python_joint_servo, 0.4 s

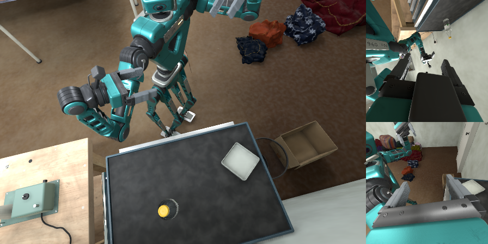R joints 18 56 66 121 -42 107 -6, 217 -336 334, 44 84 -30, 89 -45 6, 94. L joints 76 24 -19 118 -67 90 -26, 298 30 363, -9 -88 -46, 85 -31 42, 81. Torso joints 240. Camera 517 -549 781, -26 32 -91, 85 52 -6
right.servo_j([0.313, 0.984, 1.146, 2.106, -0.730, 1.864, -0.111])
right.gripper.move(0.094)
left.servo_j([1.318, 0.424, -0.339, 2.063, -1.178, 1.563, -0.454])
left.gripper.move(0.081)
torso.move(0.240)

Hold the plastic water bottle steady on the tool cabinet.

right.servo_j([-0.057, 0.963, 1.339, 1.917, -0.932, 1.884, -0.434])
left.servo_j([1.404, 0.333, -0.429, 2.029, -1.287, 1.614, -0.714])
left.gripper.move(0.075)
